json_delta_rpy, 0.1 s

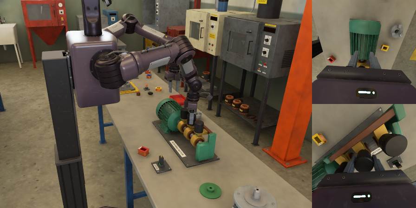R 547 1 183, 0 0 -100, -50 -86 0, 49. L 548 242 269, 0 0 -100, 100 -1 0, 34. Base. Camera -99 -1091 850, 34 84 -42, 93 -36 1

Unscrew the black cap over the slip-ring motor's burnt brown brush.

{"right": {"grip": 0.57}}
